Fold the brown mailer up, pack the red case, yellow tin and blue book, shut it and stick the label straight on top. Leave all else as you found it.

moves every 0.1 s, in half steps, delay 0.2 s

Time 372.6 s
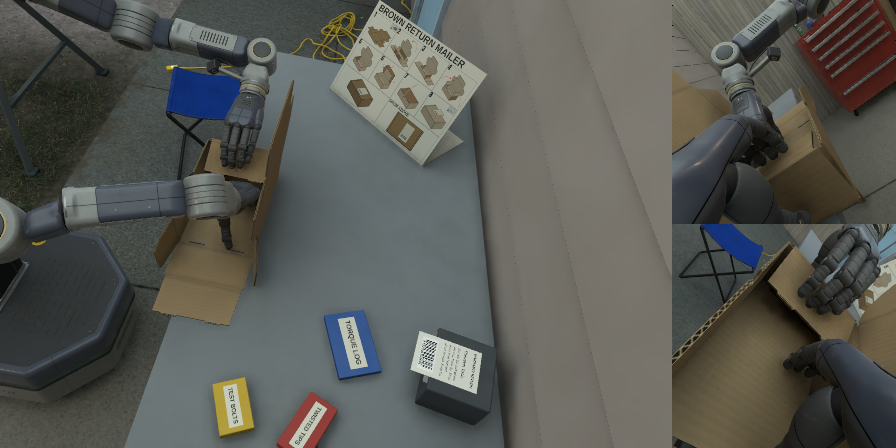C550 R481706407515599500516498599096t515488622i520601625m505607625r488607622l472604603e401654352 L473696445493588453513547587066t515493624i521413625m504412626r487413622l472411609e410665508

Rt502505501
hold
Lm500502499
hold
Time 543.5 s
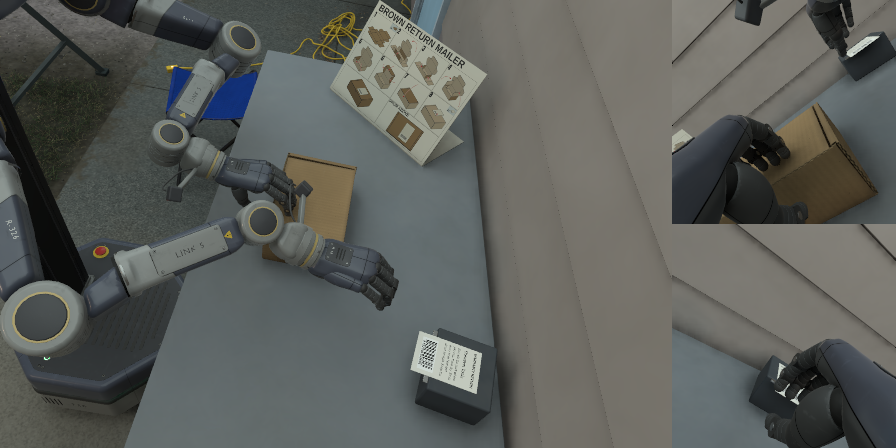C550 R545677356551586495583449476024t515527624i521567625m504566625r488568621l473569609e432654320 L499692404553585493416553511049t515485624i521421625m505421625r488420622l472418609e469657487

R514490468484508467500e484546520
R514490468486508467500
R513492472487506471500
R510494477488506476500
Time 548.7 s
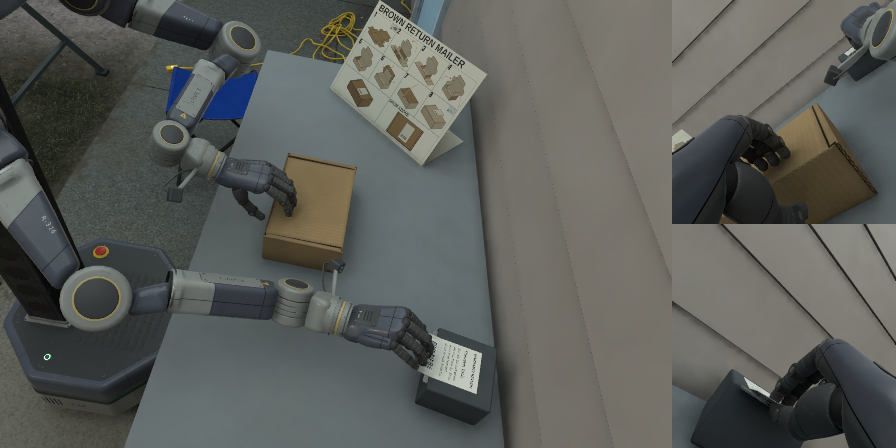C550 R568688336581553474550415484000t515540624i521551625m504552626r487550623l473549609e439667336 L499692404553585493416553511049t515485624i521421625m503421625r488420622l472418609e469657487

Lm500500501
L498488502
L495466503e507484497
L493452503502500502500e510476500
L495454503503502505500e510476502
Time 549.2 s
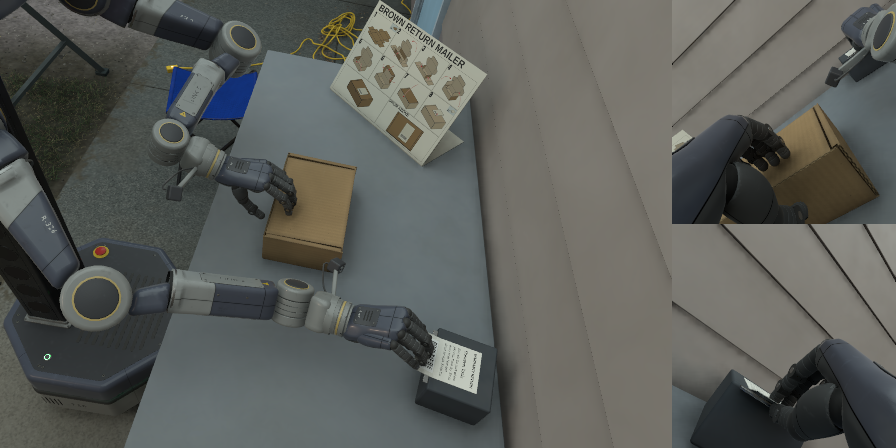C550 R568688336581553474550415484000t515539624i521551625m504551626r487549622l473549609e439667336 L499690405553585493416553511049t515485624i521421625m504421625r488420622l472418609e469657487

L499462508506504509500
L503474515513506519500
R495498503 L505482519516508525500
R491488503 L506486521519510528500
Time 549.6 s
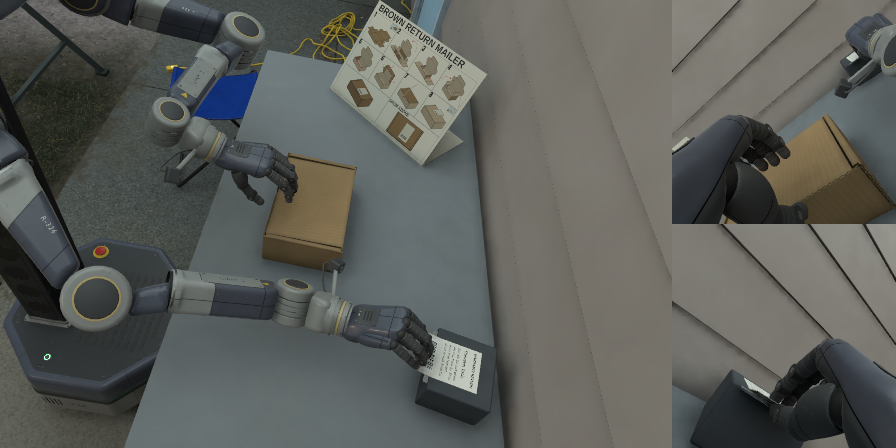C550 R568688336581553474550415484000t515539624i521551625m504551626r487549622l473549609e439667336 L498681406548588496413548515049t515485624i521421625m504421626r488420622l472418609e471652488

R487478504 L506486521519510528500
R485472505 L506482521519510528500e507468516
R485468505 L506482521519510530500e508464512
R482464507 L507486519521510530500
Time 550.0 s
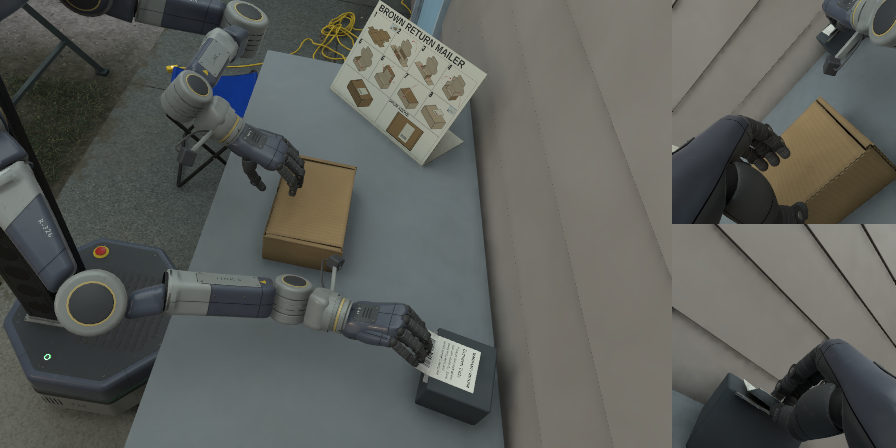C550 R567685336581553474551415484000t515540624i521551625m504550625r487547621l473549609e437667335 L500679410528596506407526526049t515485624i521421625m504421626r488420622l472418609e472647492

R480460509t501517493 L511488528517514527500
R476454508 L516488546508520522500
R474448510e487494481 L523488563498522512500
R472446511e487490479 L526494572486524498500
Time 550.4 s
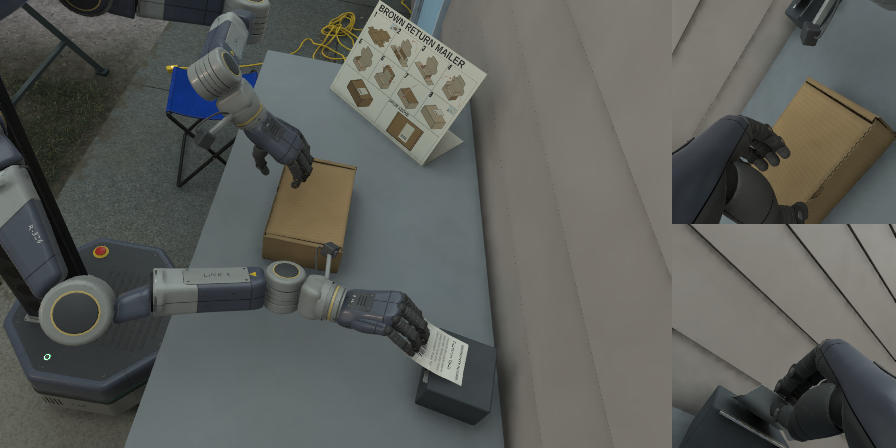C550 R563678337580553474551415483000t515541623i521551625m504550626r488544620l473549609e434668332 L501676416509598518407501538049t515485624i521421625m504421626r488420622l472418609e473640494

R467446514e485492479 L527498574475524490500
R460446519e483494479 L527498574474524487500
R454452528e483496483 L528498572474524485500
R451464544500498500500e483502491 L526498570474524485500
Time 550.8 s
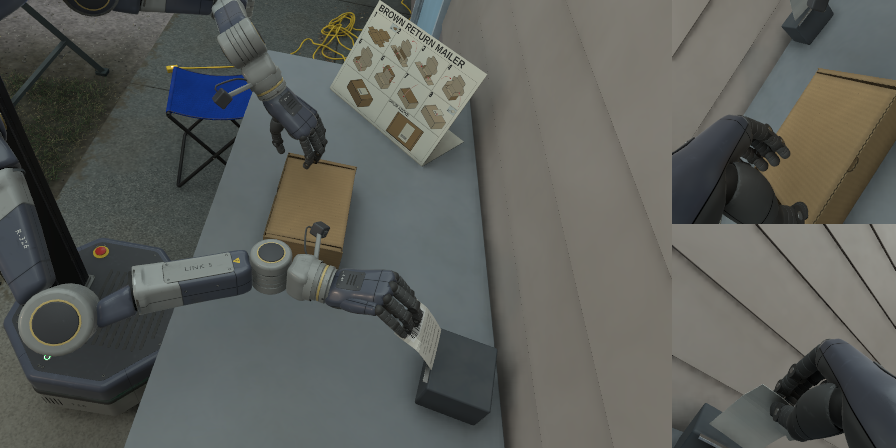C550 R557667340581553474551415484000t515541623i521551625m504550626r488544620l473549609e430667327 L508675431512599504416508553049t515485624i521421625m504421626r488420622l472418609e464645515

R451478560500496500500e488510500 L525498565476520488500
R450490574500494500500e493516507 L521500554479516490500
R450498585500494500500e496520513 L514500535487512494500
R450500587500494500500e500520520 L505498515
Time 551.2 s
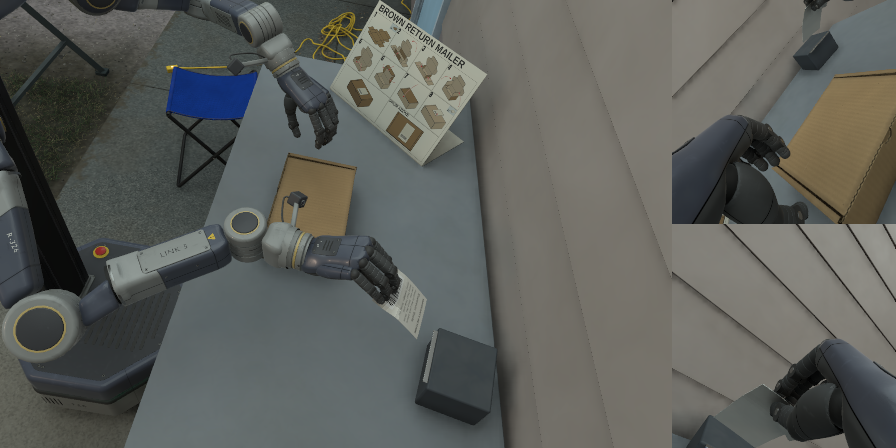C550 R546660351581553476551415485000t515541623i521551625m504550626r488544620l473549609e426668325 L514674445521596484427527563049t515485624i521421625m504421626r488420622l472418609e445655532

R450498587500494500500e502518521
R450498587500494500500e506518523 L498500500
R450498587500494500500t500516494m501492495r500500501e510518526
R450498587500492500500e511516528
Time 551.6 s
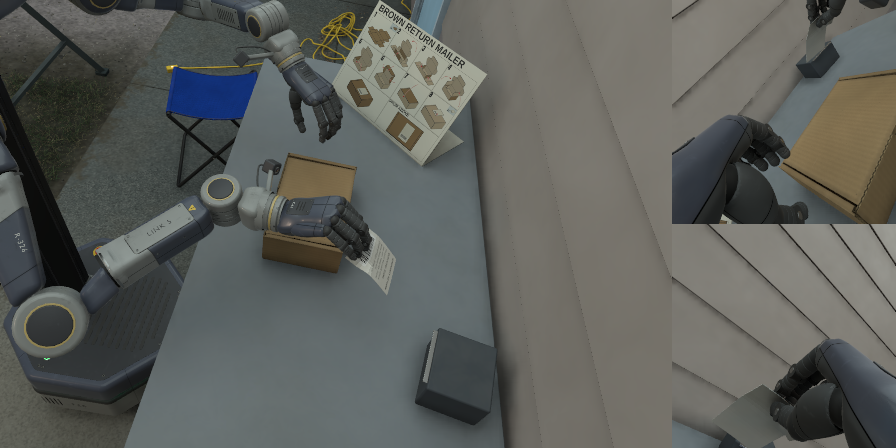C550 R537660368582553479552415487000t515541623i521551625m504550626r488544620l473549609e425672328 L516674448522595479430531565049t515485624i521421625m504421626r488420622l472418609e440657535

R448498586500492500500e515516531
R448500586500494500500e518514536
R450498585500494500500e522512538
R450498587500494500500e525510543
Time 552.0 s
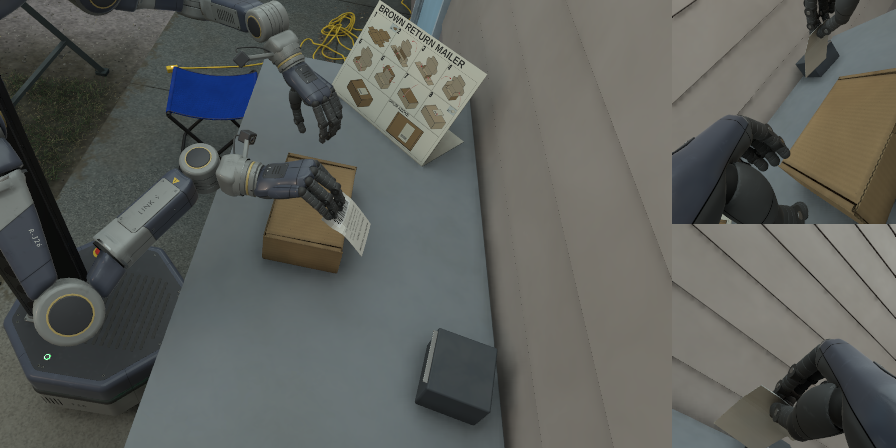C550 R525660389583553484552415490000t515540624i521550625m505549625r488545621l473549609e427676334 L515675448522595479430530565049t515485624i521421625m504421626r488420622l472418609e440657535

R453498579500494500500e523510543
R460500564500494500500e518506536
R472500544
R486498520
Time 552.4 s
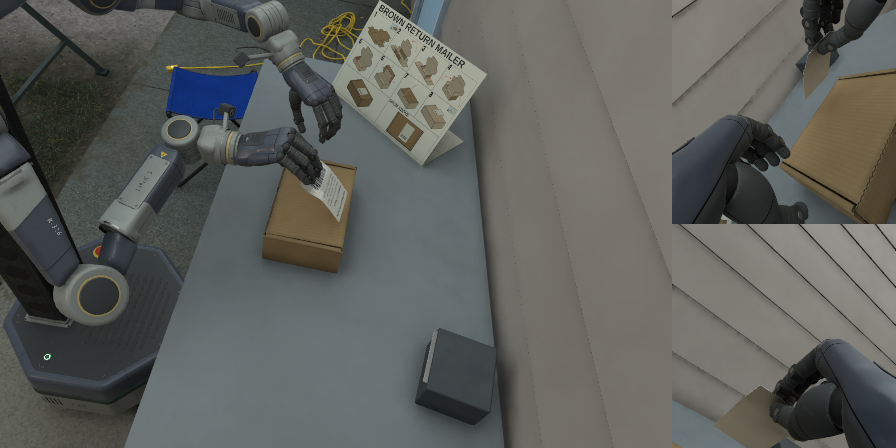C550 R515659407584553488553415492000t515540624i521550625m505549625r488544621l473549609e432679343 L515675448522595479430530565049t515485624i521421625m504421626r488420622l472418609e440657535

Rt501518493
hold
hold
hold
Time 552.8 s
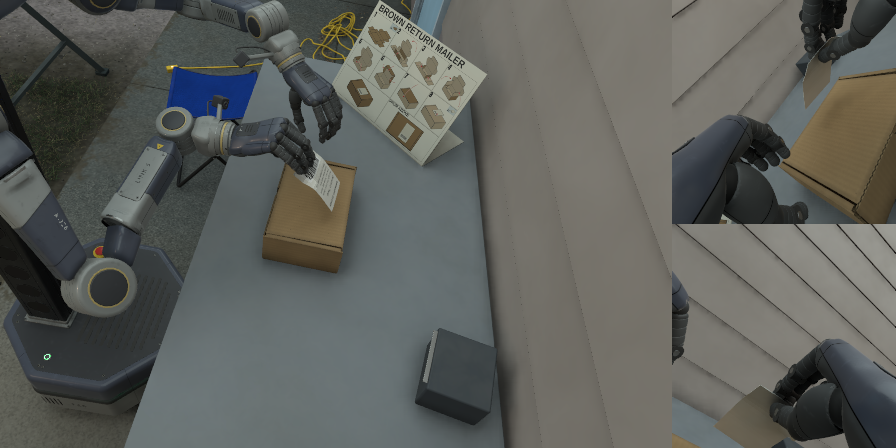C550 R512660412584553488553415493000t515540624i521550625m505549625r488544621l473549609e434679347 L515674448522595479430530565049t515485624i521421625m504421626r488420622l472418609e440657535

hold
L496498497
R498500498
hold
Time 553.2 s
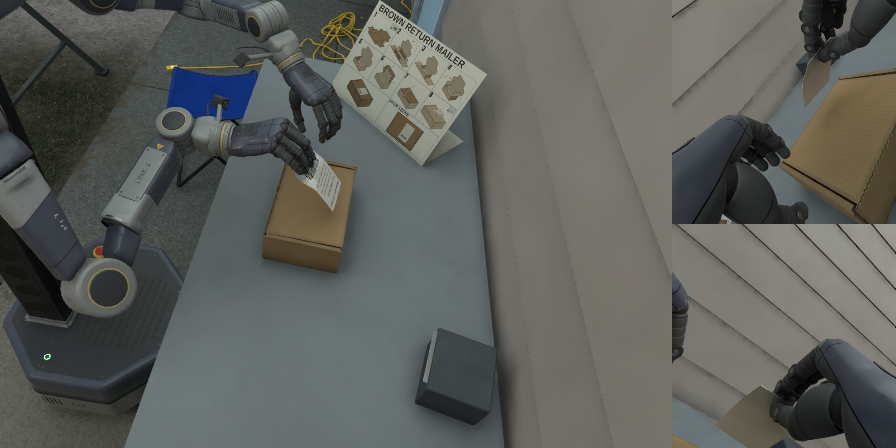C550 R513659411584553488553415493000t515540624i521550625m505549625r488544621l473549609e434679347 L515674448522595479430530565049t515485624i521421625m504421626r488420622l472418609e440657535

L498498498
hold
Lt500497500i500503500m500504500r500504500l500505500
R500516498 Lt500488500i500512500m500512500r500512500l500513500
R504536501 Lm500513500r500513500l500513500
R504540501 Lt500489500i500512500m500513500r500513499l500513500
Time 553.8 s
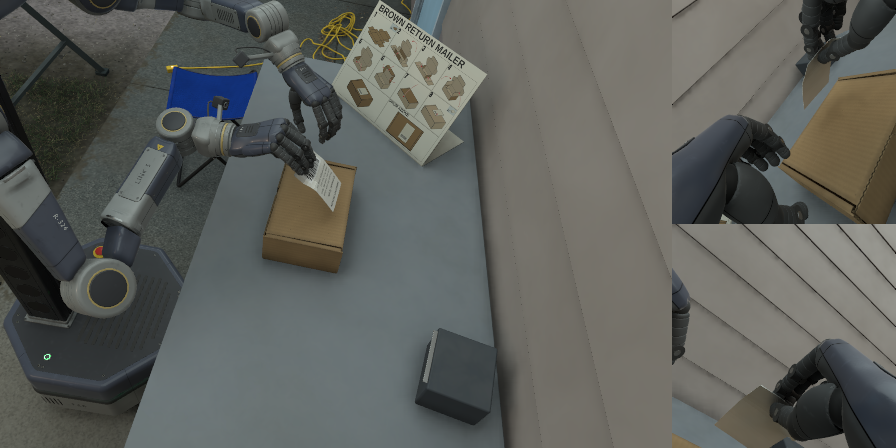C550 R513660411584553488553415493000t515540624i521550625m505549625r488544621l473549609e434679347 L515674448522595479430530565049t515485624i521421625m504421626r488420622l472418609e440657535

R500534500 Lt500490500i500508500m500506499r500506499l500505500
R494530501 Lt500495500i500505500m500506499r500506500l500505500
R487528502e489506496 Li500505500
R484530501e487506494 Li500501500m501500500
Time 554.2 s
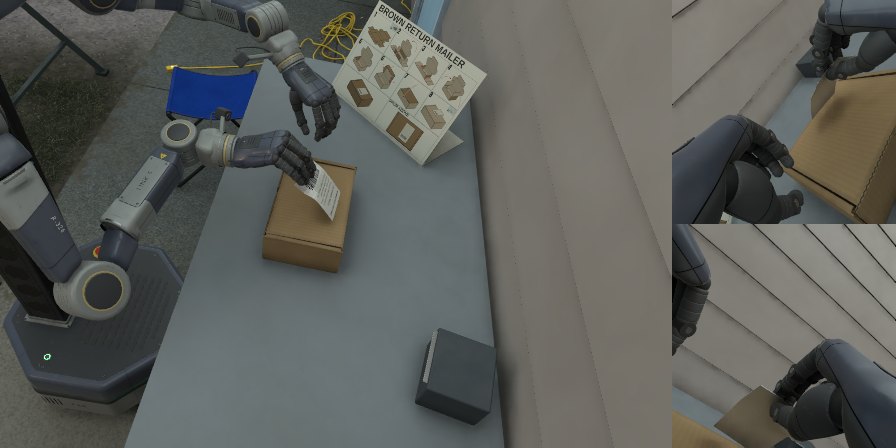C550 R514667412584553488553415493000t515540624i521550625m505549625r488544621l473549609e430682347 L515674448522595479430530565021t515472624i521435625m504437626r488436621l472435609e440657535

R480534500e482510497 Lt500493498i500504499m501501500
R482532501 Lt500498499i500501499m501500500
R484526501 Lt500491498i500505499m500503500
R486526501 Lt501487496i500508498m500504499
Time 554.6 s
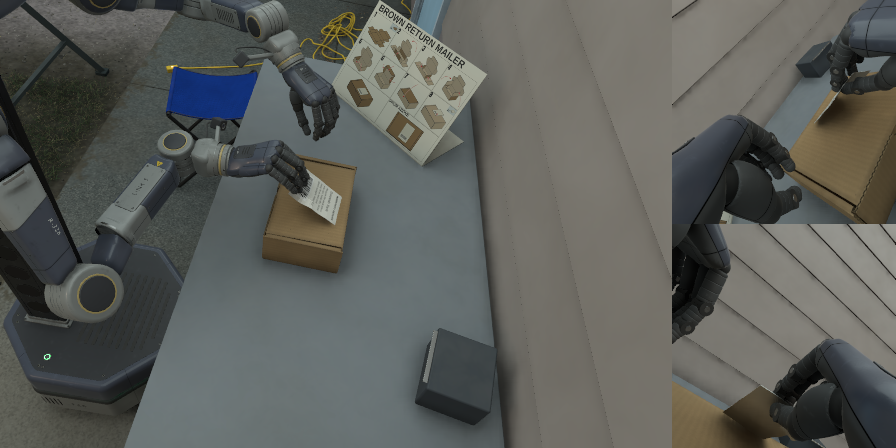C550 R511675412584553488553415493000t515540624i521550625m505549625r488544621l473549609e427684346 L515674448522595479430530565014t516468624i521439625m504439625r488439622l472437609e440657535

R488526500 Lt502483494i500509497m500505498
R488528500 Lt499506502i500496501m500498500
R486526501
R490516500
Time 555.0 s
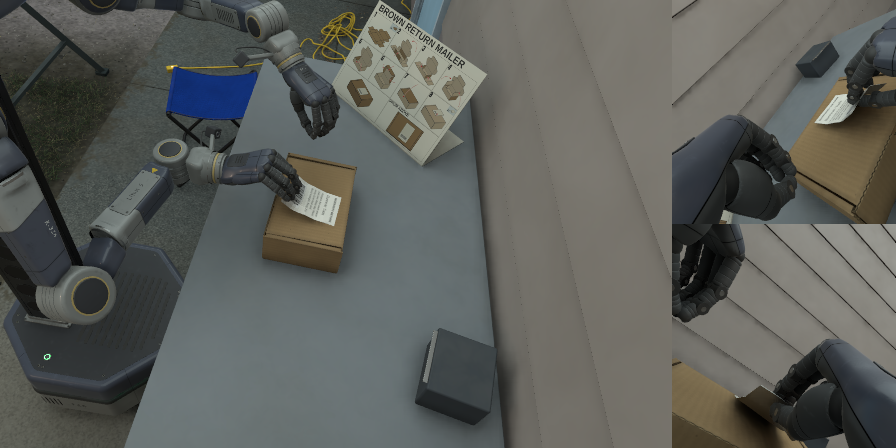C550 R508681412584553488553415493000t515540624i521550625m505549625r488544621l473549609e424686346 L515674448522595479430530565000t516456621i521446624m504443624r488439622l472437609e440657535

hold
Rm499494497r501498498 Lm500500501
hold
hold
